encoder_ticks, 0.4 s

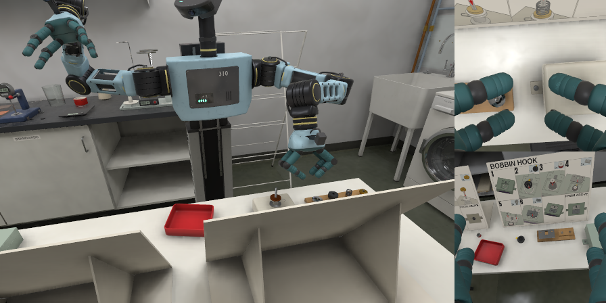R joints 97 120 -33 129 -66 81 -62, 316 -403 445, 86 1 -51, -7 -99 -14, 112, tips 19 -66 131, 19 66 131, -19 66 131, -19 -66 131. L joints 78 41 -74 100 -113 86 -41, 559 148 121, 36 -4 -93, -13 -99 0, 26, tips 19 21 109, 19 -21 109, -19 -21 109, -19 21 109. Torso joints 676. Base. Camera 1021 -173 485, -87 20 -46, 25 97 -4
3148,3412,1668,3514,1294,2972,1345,112,19,-66,131,19,66,131,-19,66,131,-19,-66,131,2941,2514,1210,3187,758,3028,1579,26,19,21,109,19,-21,109,-19,-21,109,-19,21,109,676,0,0,2048

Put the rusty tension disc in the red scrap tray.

3148,3412,1668,3514,1295,2972,1345,112,19,-66,131,19,66,131,-19,66,131,-19,-66,131,2935,2396,1185,3136,747,2993,1520,26,19,21,109,19,-21,109,-19,-21,109,-19,21,109,676,0,0,2048
